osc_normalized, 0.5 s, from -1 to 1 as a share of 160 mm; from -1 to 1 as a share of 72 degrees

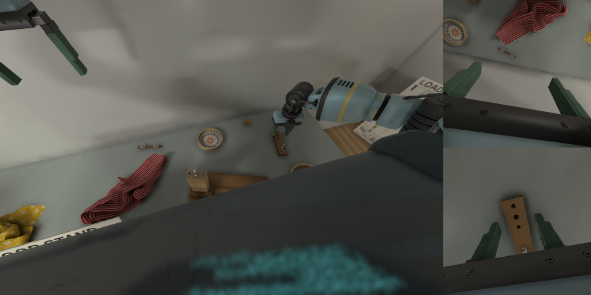R 487 -397 40, 0 0 -100, -22 -98 0, 56. L 518 235 415, 0 0 -100, 0 100 0, 110. Base. Head -16 57. Camera 150 -19 579, 52 -15 -84, -28 -96 0

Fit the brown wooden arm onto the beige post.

[-0.002, 0.002, -0.101, 0.000, 0.000, 0.000, -0.01, 0.000, 0.000, 0.000, 0.000, 0.000, 0.000, -1.00, 0.000, 0.000, 0.000, 0.000, 0.000]
